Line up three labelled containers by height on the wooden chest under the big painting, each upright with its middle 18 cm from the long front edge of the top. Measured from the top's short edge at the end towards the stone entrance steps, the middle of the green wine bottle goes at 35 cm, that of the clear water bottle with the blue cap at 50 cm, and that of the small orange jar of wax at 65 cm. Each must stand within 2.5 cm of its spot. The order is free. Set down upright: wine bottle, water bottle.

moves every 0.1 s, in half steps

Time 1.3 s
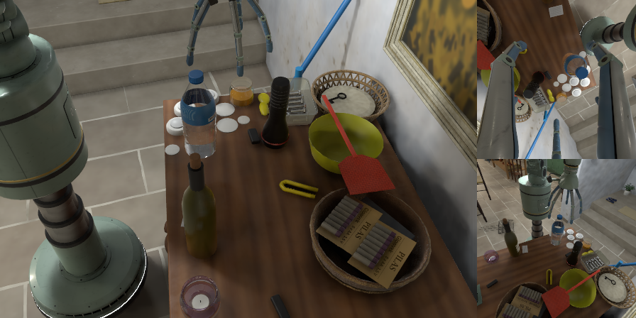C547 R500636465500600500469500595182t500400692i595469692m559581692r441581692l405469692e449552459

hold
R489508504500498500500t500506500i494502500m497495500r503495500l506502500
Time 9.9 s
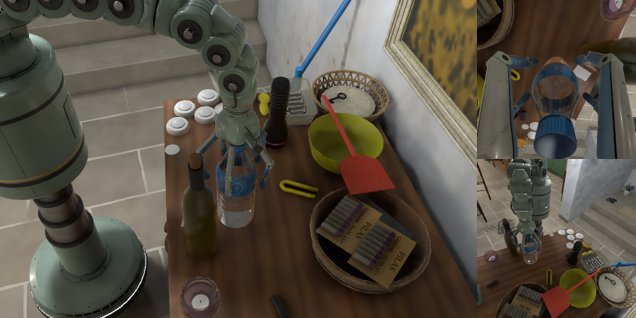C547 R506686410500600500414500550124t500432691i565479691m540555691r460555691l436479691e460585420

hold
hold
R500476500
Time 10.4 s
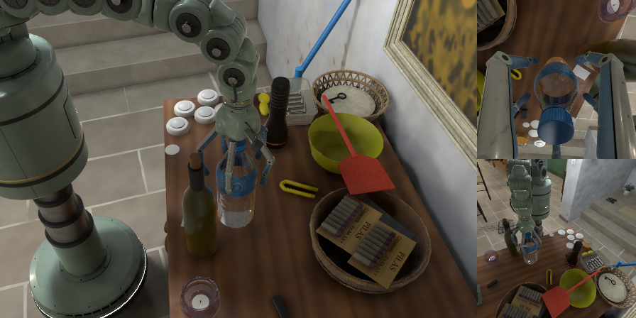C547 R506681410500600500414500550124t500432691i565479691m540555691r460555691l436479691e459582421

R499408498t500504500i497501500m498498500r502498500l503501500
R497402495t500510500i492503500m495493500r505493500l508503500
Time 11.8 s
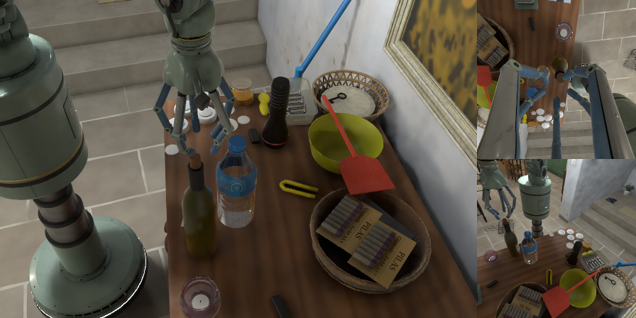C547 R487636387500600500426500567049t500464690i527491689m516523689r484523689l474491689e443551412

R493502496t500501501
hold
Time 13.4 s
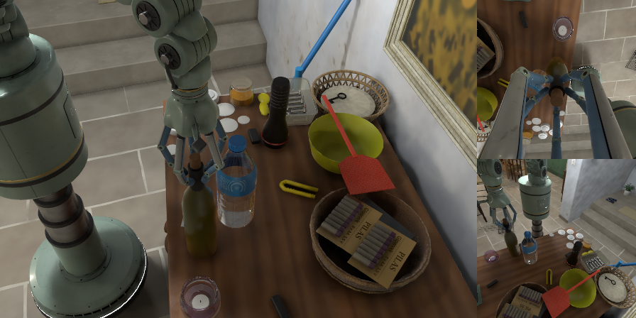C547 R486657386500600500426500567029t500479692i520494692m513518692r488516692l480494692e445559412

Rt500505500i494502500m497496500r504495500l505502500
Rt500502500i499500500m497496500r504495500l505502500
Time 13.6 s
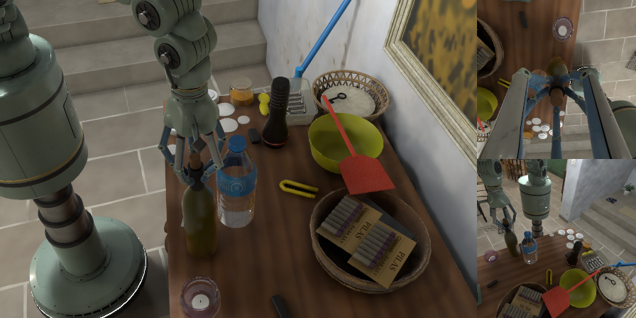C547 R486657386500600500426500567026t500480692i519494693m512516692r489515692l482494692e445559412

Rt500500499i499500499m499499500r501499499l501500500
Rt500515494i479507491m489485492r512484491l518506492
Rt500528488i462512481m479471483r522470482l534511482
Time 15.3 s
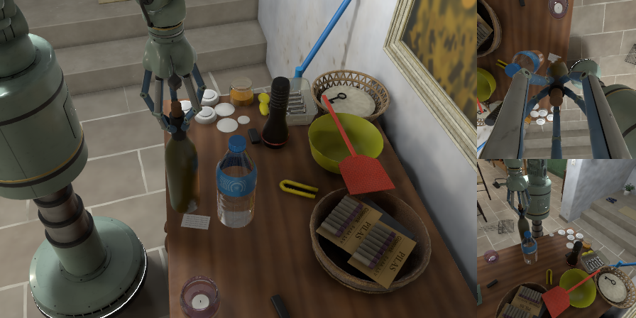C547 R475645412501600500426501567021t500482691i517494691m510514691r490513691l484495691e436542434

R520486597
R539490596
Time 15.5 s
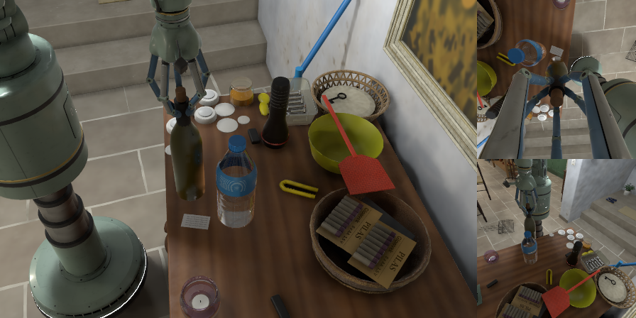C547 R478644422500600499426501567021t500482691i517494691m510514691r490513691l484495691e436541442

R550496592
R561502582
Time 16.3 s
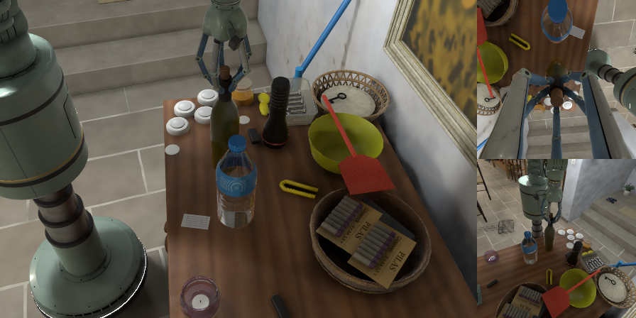C547 R500650447499600500425499567021t500482691i517494691m510514691r490513691l484495691e452552454

R513520507
R506510501
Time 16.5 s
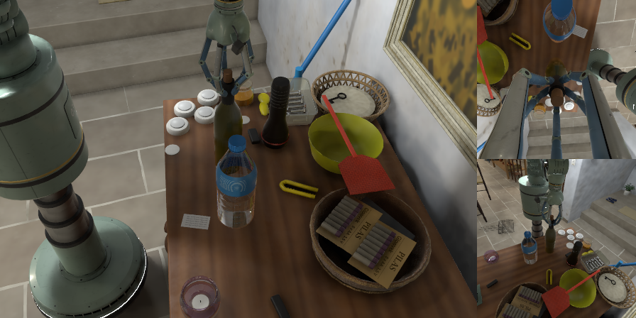C547 R501653448499600500426500567021t500482691i517494691m510514691r490513691l484495691e453555454

hold
hold
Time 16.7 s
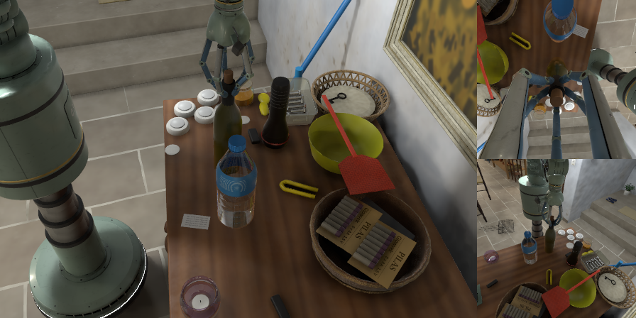C547 R501653448500600500426500567021t500482691i517494691m510514691r490513691l484495691e453555454

hold
R500508500
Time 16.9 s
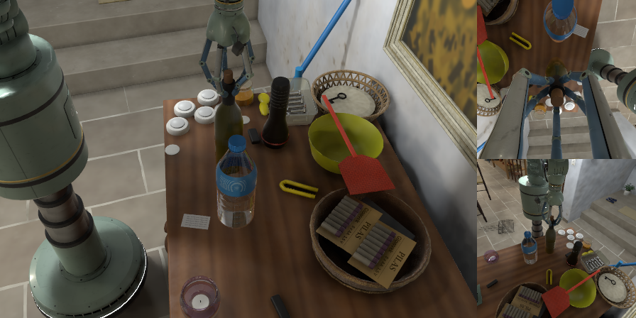C547 R501653448500600500426500567021t500482691i517494691m510514691r490513691l484495691e453555454

R500518500
R500520500i451515471m473460473r529460472l546514472
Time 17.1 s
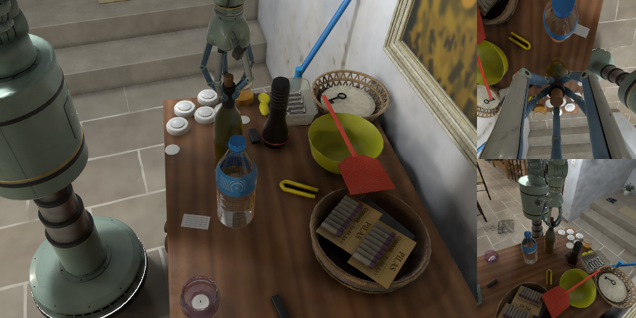C547 R501656448500600500426500567021t500482691i517494691m510514691r490513691l484495691e453557454

R498518500t500528487i462512480m479469481r523469481l536511481
R496512499t500510496i486504495m492489495r508489495l513504495
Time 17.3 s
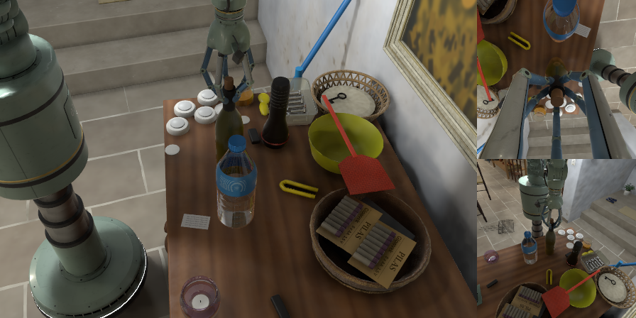C547 R501657448500600500426500567022t500482691i517494691m510514691r490513691l484495691e454558454

Rt500499500i501500500m500501500r500501500l499500500
R498504500t500499500m501501500r499501500
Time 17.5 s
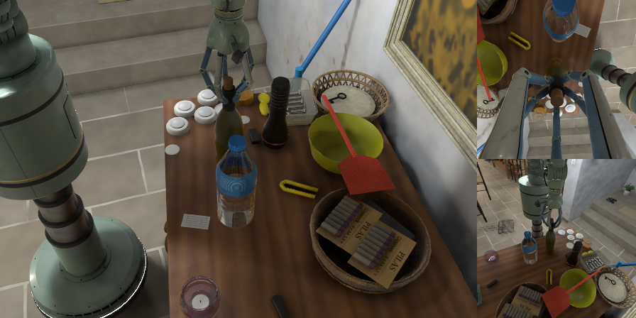C547 R501657448500600500426500567025t500481691i519494692m511515691r489515691l482494691e454557454

Rt500498500i501500500m501501500r499501500l499500500
Rt500498500i502499500m501501500r499501500l499500500
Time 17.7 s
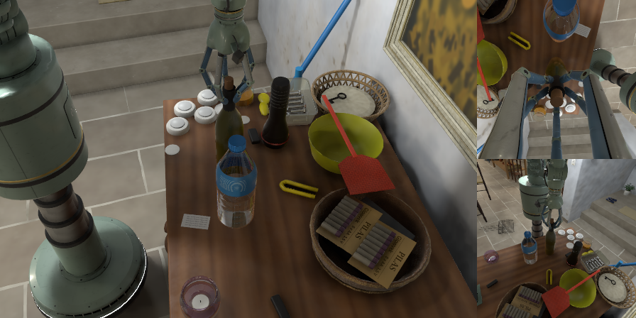C547 R501658448500600500426500567027t500479691i519494692m512516691r489516692l481494691e454558454

Rt500495500i506498500m503504500r496505500l495498500
Rt500489500i510497500m506509500r492511500l488496500
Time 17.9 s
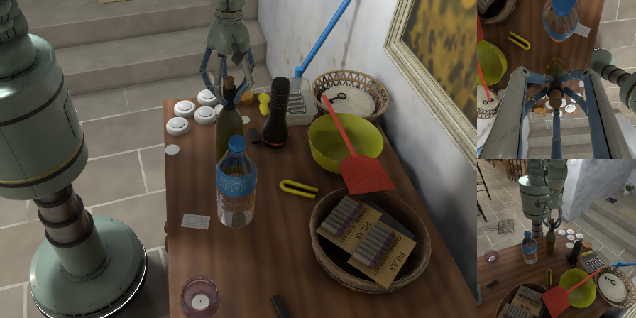C547 R501658448500600500426500567033t500476691i523493692m513518691r487518692l478493692e454558454

Rt500487500i512496500m508511500r491512500l483494499
Rr494508500l487496500
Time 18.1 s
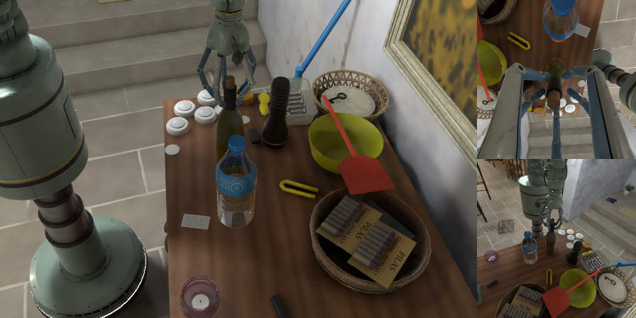C547 R501658447500600500426500567053t500467691i531490692m519526691r480527692l467489691e454558454

Rl495498500
Rl501500500
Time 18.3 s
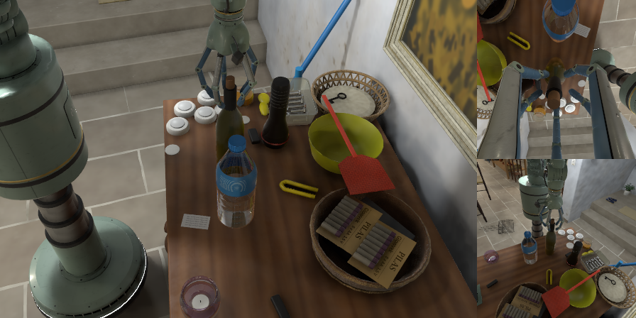C547 R501658448500600500426500567057t500465691i533489692m520528691r479528692l464488691e454558454

R500488500t500495500i505498500m503505500r497504500l498499500
R500464500t500489500i511497500m507509500r494509500l492497500
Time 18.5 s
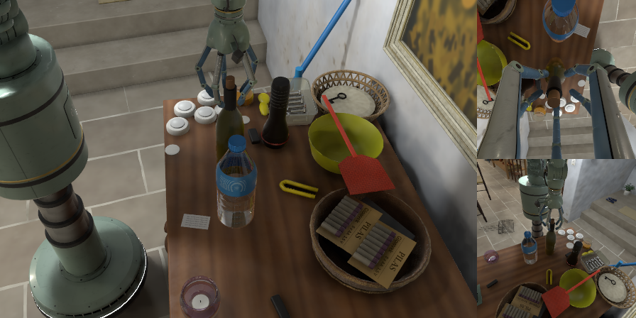C547 R501656447500600500426500567063t500462691i536488692m522530691r478530692l464488691e454557454

R500434502t500485500i515495500m509513500r491513500l486496500
R499410506t500483500i517495500m510514500r490514500l484495500
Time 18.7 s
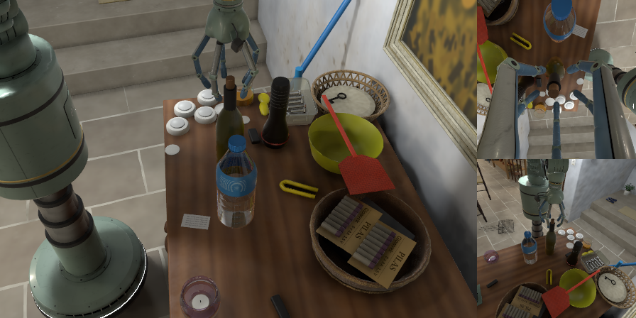C547 R501648448500600500426500567083t500452691i545485692m528539691r472539692l455485691e452554454

R499400512500502500500t500483500i516495500m510514500r490514500l483495500
R493402519
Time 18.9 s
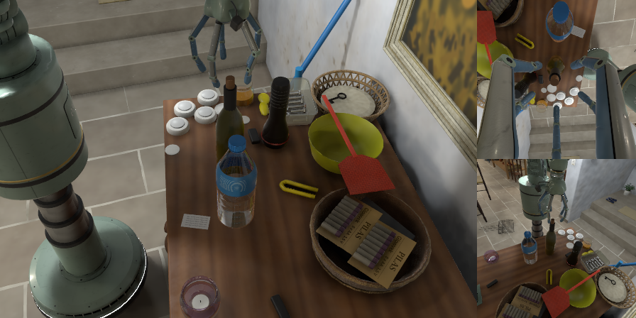C547 R500638449501600500426501567105t500441691i556482692m534547691r466547692l444482691e450549454

R492428541500502498500
R491472572502504499500t500499500
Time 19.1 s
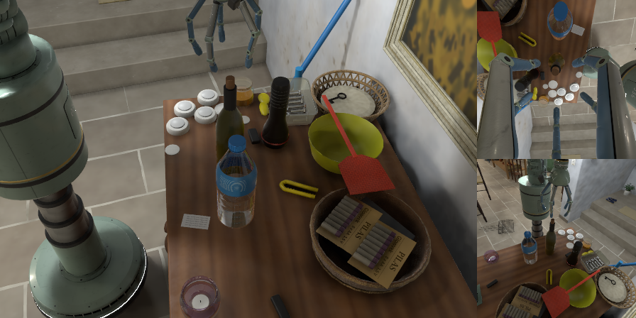C547 R500631454502600500427502568111t500438691i558481692m536550691r464550692l441481691e448545456

R493518591502506499500
R505548590500506498500
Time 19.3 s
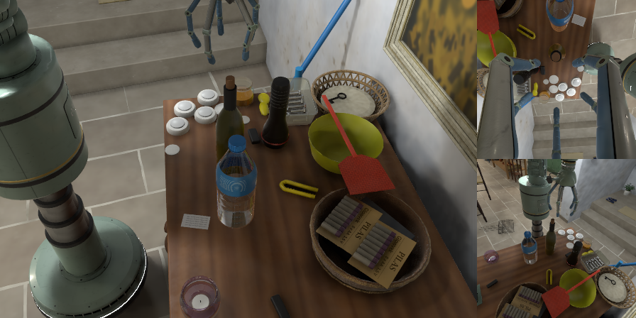C547 R499635464502600500428502570111t500438691i558481692m536550691r464550692l441481691e446544463

R513562583501506496500
R514570579501506494500
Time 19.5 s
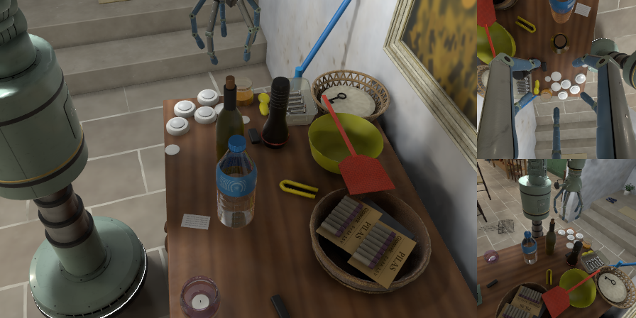C547 R500641473503600501430502571111t500438691i558481692m536550691r464550692l441481691e447548469

R513574575501506494500
R512572577501506494500
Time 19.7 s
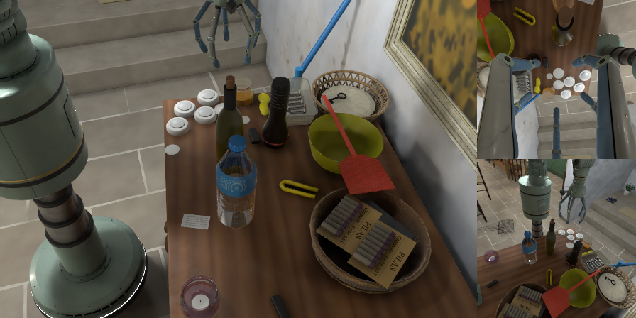C547 R502649481505600501432503573111t500438691i558481692m536550691r464550692l441481691e449552475

R517574576502506492500
R515576576502506492500
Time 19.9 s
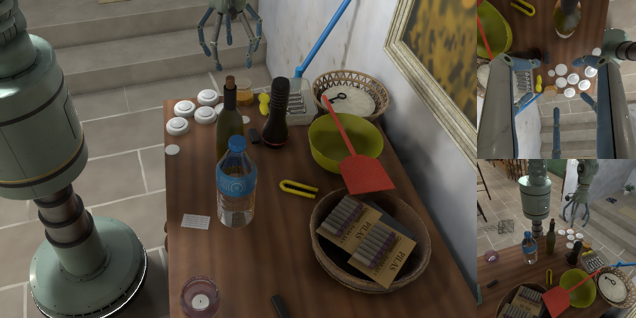C547 R503657489507600501433504574111t500438691i558481692m536550691r464550692l441481691e450557480

R517574574502508492500e509554541
R515574574502508492500e512562536
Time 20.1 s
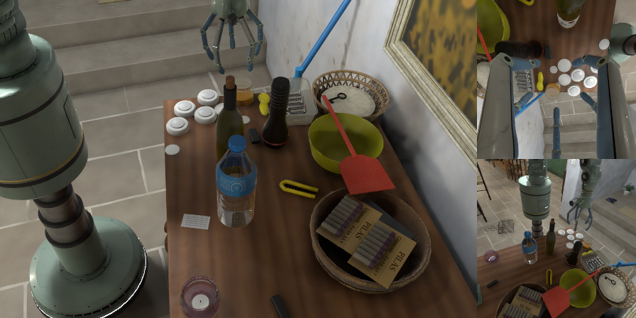C547 R505665497509600500436505577111t500438691i558481692m536550691r464550692l441481691e452563484

R517576574504506493500e513564530
R517576576504506493500
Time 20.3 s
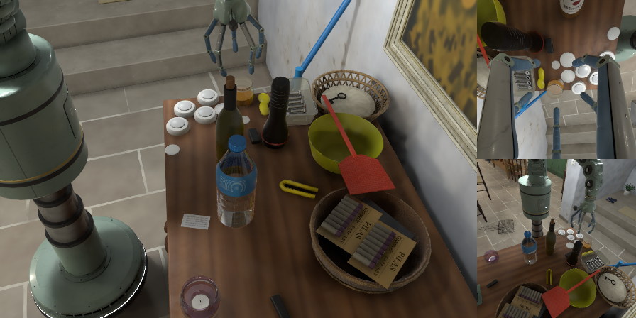C547 R506673505510599501438506578111t500438691i558481692m536550691r464550692l441481691e453570487

R517578576504506493500
R517574576502506492500
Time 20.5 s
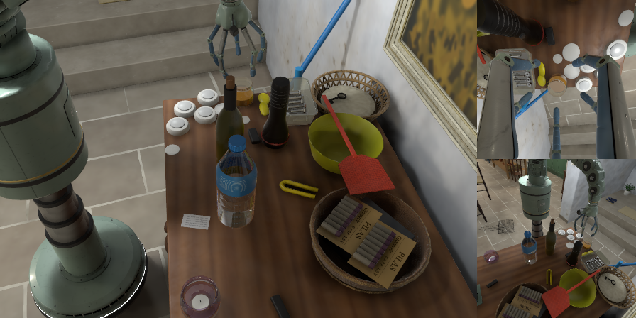C547 R508681513512599501440507579111t500438691i558481692m536550691r464550692l441481691e456577491

R514574571501504494500
R515568565503504495500
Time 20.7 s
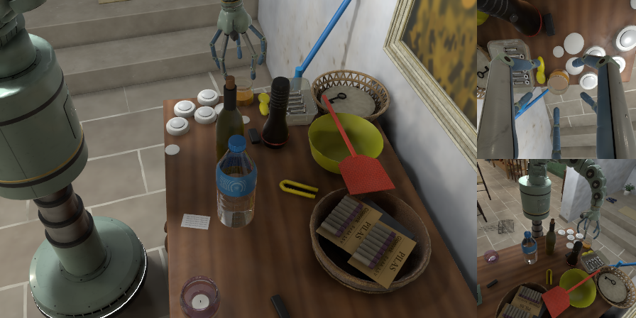C547 R510689520513599500441508580111t500438691i558481692m536550691r464550692l441481691e459585495

R514556555
R511542542
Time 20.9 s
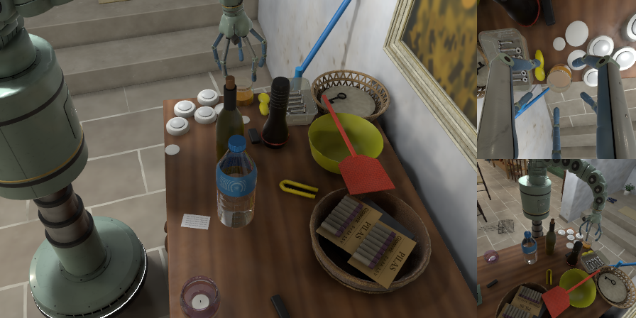C547 R510694526514599501442507581111t500438691i558481692m536550691r464550692l441481691e461592498

R508526527501500496500
hold
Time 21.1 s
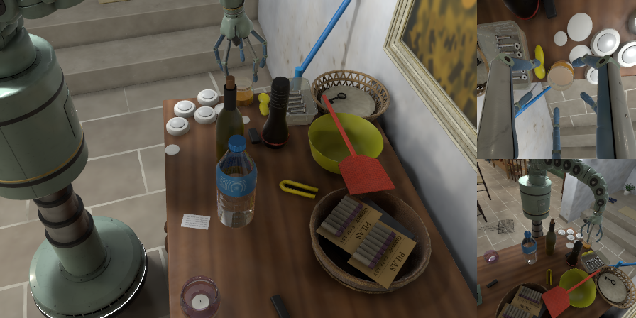C547 R511696528515599501442508581111t500438691i558481692m536550691r464550692l441481691e462595499

R500504500
hold
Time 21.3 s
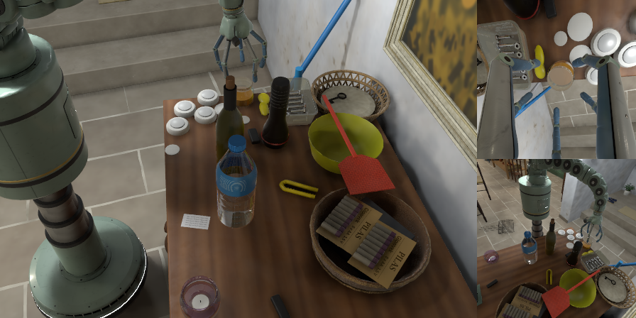C547 R511697528515599501442508581111t500438691i558481692m536550691r464550692l441481691e462595500

hold
R500516500t500503500i498501500m498497500r501498500l503501500
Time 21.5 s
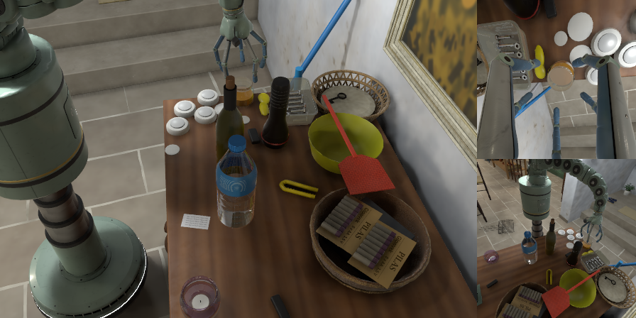C547 R511697528515599501442508581111t500438691i558481692m536550691r464550692l441481691e462595500

R498536500t500505500i495502500m496495500r503495500l506502500
R498556501t500514499i481506498m488484499r512484498l519506499
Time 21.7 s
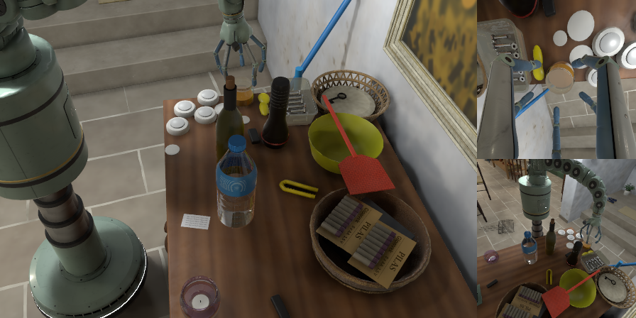C547 R511702528515599501442508581103t500442691i555482692m534546691r466547692l445482691e462598500

R498564501t500502500i497501500m498497500r502498500l503501500
R500560500t500498500i504499500m503503500r498503500l496499500
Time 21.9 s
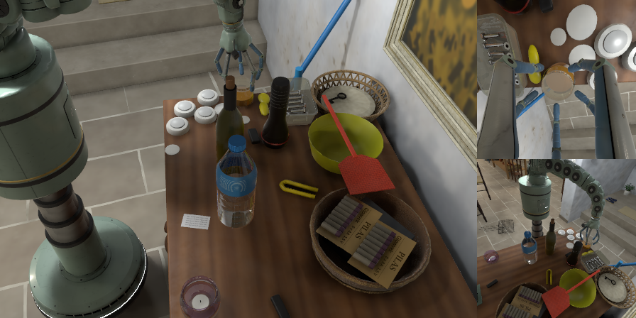C547 R511709528515599501442508581091t500446691i548484691m529541691r470541691l452484691e463603500

R500552500t500502501i498501501m499499501r501499501l502501501
R500540500t500505500i495502500m497496500r503496500l505502500
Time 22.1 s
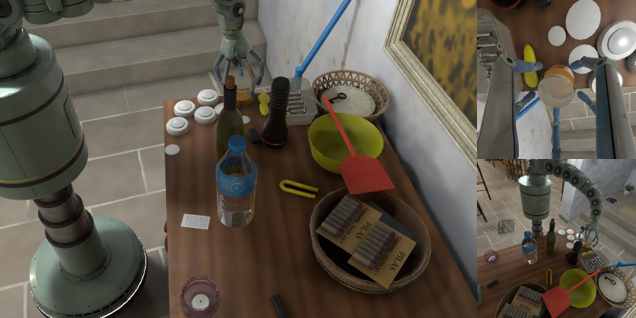C547 R511714528515599501442508581092t500447692i549484692m531542692r469542692l450484692e464607500

R500528500i495502500m497496500r503496500l505502500
R500514500t500505500i495502500m497496500r503496500l505502500
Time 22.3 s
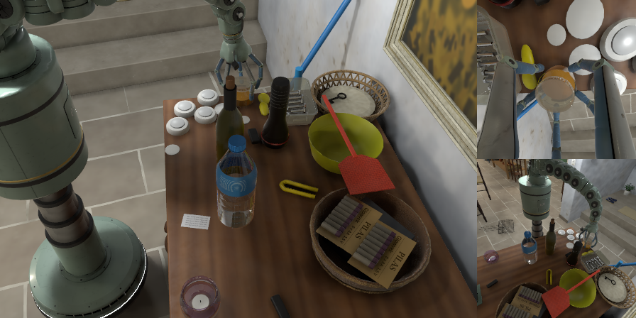C547 R511717528515599501442508581087t500449691i546485692m529540691r471540692l453485691e464610500

Rt500505500i495502500m497496500r503496500
R500500500t500505500r503496500l505502500
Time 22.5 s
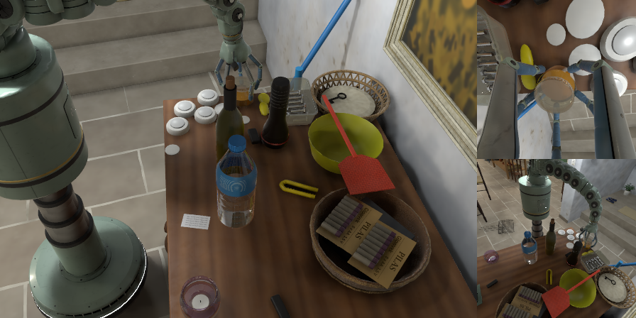C547 R511717528515599501442508581081t500453691i544486692m528538692r473538692l456486692e464610501

Rt500505500i500500499m500501500r503496500l501500500
Rt500505500r500500499
Rt500506499i490503498m494492498r505493498l509503498
Rt500520496i469510493m481474493r518475493l529509493
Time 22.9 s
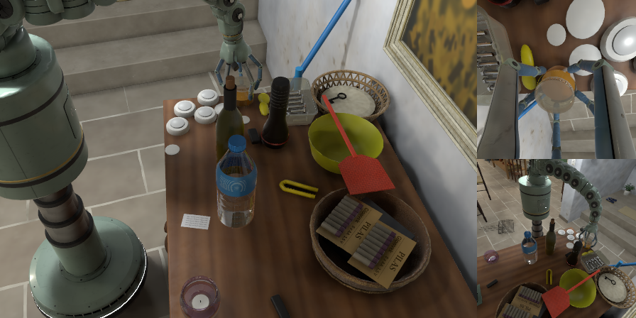C547 R511717528515599501442508581079t500456692i543486691m528538691r473537691l457486691e464610501

Rt500533490i453515485m470459484r529460484l546515484
Rt500538487i448517480m467455480r533455480l552517480
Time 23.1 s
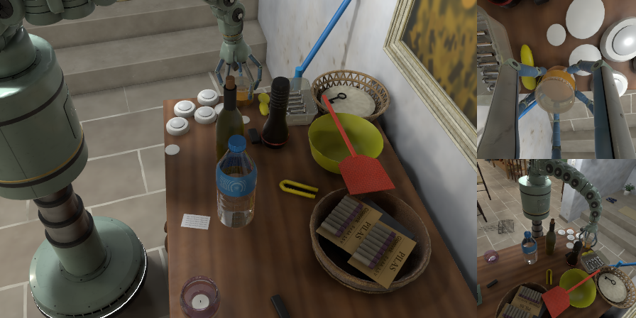C547 R511717528515599501442508581076t500457691i542486691m527537691r474536691l459487691e464610501

Rm467455480l550517480
Rt500536488
hold
Rl549517481
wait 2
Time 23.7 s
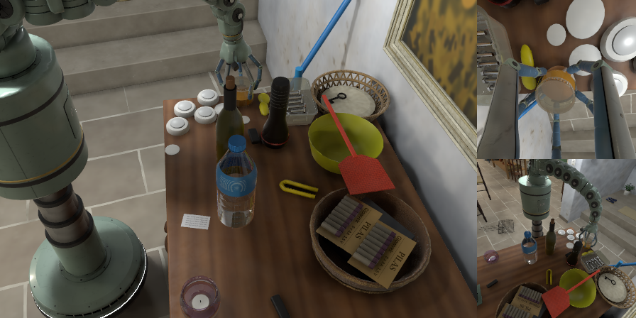C547 R511717528515599501442508581076t500458691i542486691m527537691r474536691l459487691e464610501

R497480495
R493458488i449518481m466455480r533456480l549517481
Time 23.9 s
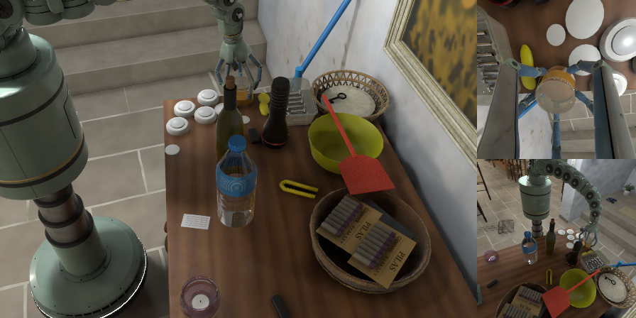C547 R511716528515599501442508581076t500458691i542486691m527537691r474536691l459487691e464609500

R482436471500502498500i449518481m466455480r533456480l549518481
R467428451500504500500i449518481m466455480r533456480l549518481
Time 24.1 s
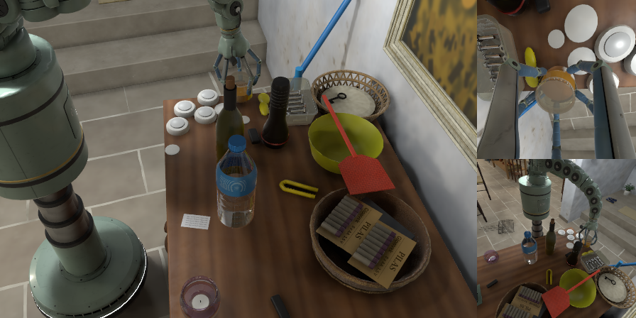C547 R509709525516599501442508581076t500458691i542486691m527537691r474536691l459487691e461601499

R458428434500504502500i449518480m466455480r533456480l549518481
R452438425499504504500i450519480m466455480r533456480l549518481
